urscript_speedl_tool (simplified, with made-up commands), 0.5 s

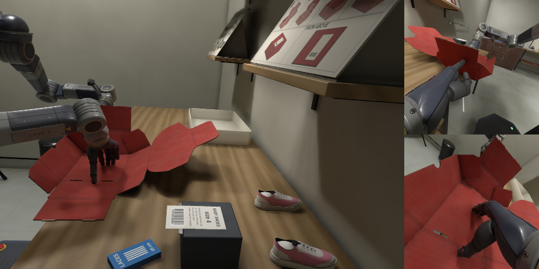R -285 379 748, 1 100 3, -10 -3 99, 96, tips 15 -13 122, 21 106 124, 4 106 125, -13 107 122, -28 104 102. L -431 325 1023, -43 62 -66, -74 18 65, 0, tips 27 -84 88, 29 -145 95, 5 -40 64, -10 -38 59, -24 -37 55. Base. Camera 1193, 3 30 95, 100 -9 0

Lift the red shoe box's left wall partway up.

right: speedl(in_tool([0.000, 0.000, 0.000, 0.00, 0.00, 0.00]), a=5)
right: rq_move(19)
right: set_thumb([0.000, 0.000, 0.000])
right: set_index([0.000, 0.000, 0.000])
right: set_middle([0.002, 0.000, 0.001])
right: set_ring([0.000, 0.000, 0.000])
right: set_little([0.000, 0.000, 0.000])
left: speedl(in_tool([0.053, -0.074, -0.023, -0.13, -0.33, -0.03]), a=5)
left: rq_move(255)
left: set_thumb([0.000, 0.000, 0.000])
left: set_index([-0.014, -0.006, -0.011])
left: set_middle([0.000, 0.000, 0.000])
left: set_ring([0.000, 0.000, 0.000])
left: set_little([0.000, 0.000, 0.000])
set_base([0.000, 0.000, 0.000])
